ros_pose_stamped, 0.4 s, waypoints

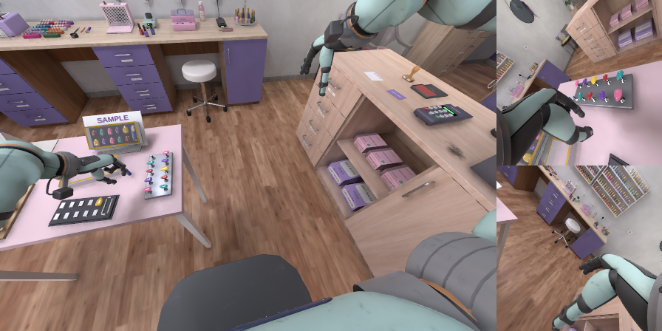R 500 -267 323, 0 0 -100, 100 0 0, 81, tips 13 -10 103, 18 89 104, 3 90 105. L 490 295 77, -1 1 -100, -77 64 1, 10, tips 13 -23 104, 15 -55 105, 6 -37 57. Base. Camera 151 -18 528, 55 -16 -82, -23 -97 4
right_pose: {position: {x: 0.4998, y: -0.2665, z: 0.3228}, orientation: {x: -0.707, y: -0.707, z: 0.001, w: 0.001}}
right_gripper: {position: 0.0806}
right_thumb: {thumb_x: 0.0126, thumb_y: -0.0103, thumb_z: 0.1033}
right_index: {index_x: 0.0178, index_y: 0.0890, index_z: 0.1043}
right_middle: {middle_x: 0.0034, middle_y: 0.0896, middle_z: 0.1053}
left_pose: {position: {x: 0.4896, y: 0.2952, z: 0.0775}, orientation: {x: 0.425, y: -0.905, z: -0.006, w: 0.002}}
left_gripper: {position: 0.0101}
left_thumb: {thumb_x: 0.0125, thumb_y: -0.0233, thumb_z: 0.1044}
left_index: {index_x: 0.0149, index_y: -0.0553, index_z: 0.1047}
left_middle: {middle_x: 0.0055, middle_y: -0.0368, middle_z: 0.0573}
base: {forward: 0.0000, left: 0.0000, turn_left: 0.000}

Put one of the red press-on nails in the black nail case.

right_pose: {position: {x: 0.4997, y: -0.2666, z: 0.3226}, orientation: {x: -0.707, y: -0.707, z: 0.001, w: 0.001}}
left_pose: {position: {x: 0.5168, y: 0.2385, z: 0.0734}, orientation: {x: 0.647, y: -0.762, z: -0.002, w: -0.001}}
left_gripper: {position: 0.0104}
left_thumb: {thumb_x: 0.0126, thumb_y: -0.0232, thumb_z: 0.1044}
left_index: {index_x: 0.0158, index_y: -0.0553, index_z: 0.1047}
left_middle: {middle_x: 0.0055, middle_y: -0.0367, middle_z: 0.0580}
base: {forward: 0.0000, left: 0.0001, turn_left: 0.000}
